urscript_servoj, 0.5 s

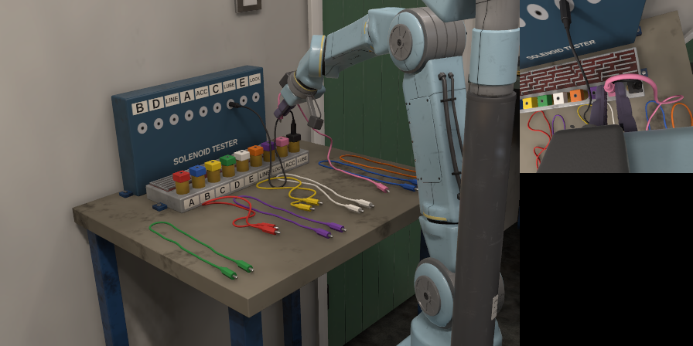R joints 23 11 3 98 18 37 -48, 599 -147 142, 70 1 -71, 1 -100 -1, 11. Torso joints 296. Camera -374 836 504, 69 -64 -34, -70 -72 -5
servoj([0.4059, 0.1850, 0.0610, 1.7183, 0.3137, 0.6393, -0.8356])
rq_move(215)
set_torso([0.296])

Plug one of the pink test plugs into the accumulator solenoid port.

servoj([0.4306, 0.1695, 0.0648, 1.7386, 0.3359, 0.6475, -0.8785])
rq_move(254)
